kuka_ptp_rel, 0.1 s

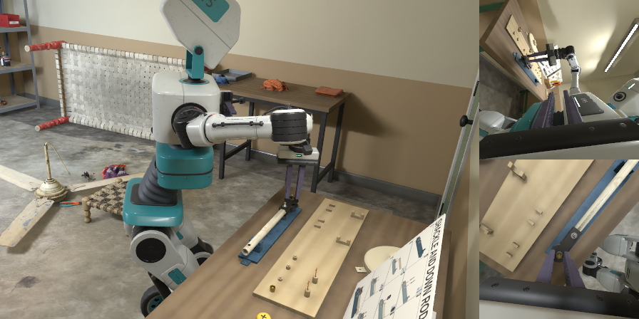R joints 112 45 -114 118 -80 76 167, 393 -183 71, 0 0 -100, -99 15 0, 22. L joints -23 33 36 140 -45 82 -145, 232 149 240, 5 -100 0, -1 0 100, 24. Torso joints 295. Base. Camera -31 -1369 701, 18 91 -38, 98 -17 6

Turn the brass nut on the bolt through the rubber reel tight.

R: PTP_REL {A1 -0.70, A2 0.19, A3 0.92, A4 -0.04, A5 -0.26, A6 0.66, A7 -10.89}
R: GRIP(27.3)
